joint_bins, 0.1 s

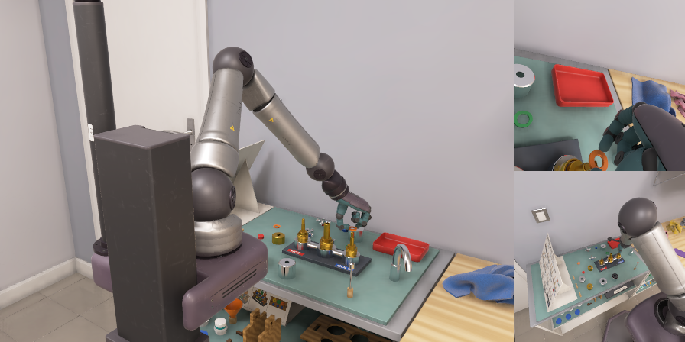R joints -26 49 -40 109 73 4 -27, 563 -102 127, 0 0 -100, 77 -64 0, 10, tips 18 29 107, 18 64 108, 6 45 64, -10 43 57, -22 41 52. Torso joints 737. Base. Camera -608 -609 724, 77 56 -32, 58 -81 -1

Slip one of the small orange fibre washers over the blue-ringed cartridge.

130 127 130 128 128 127 126 0 128 128 128 128 128 128 128 128 128 128 128 128 128 128 128 128 128 128 128
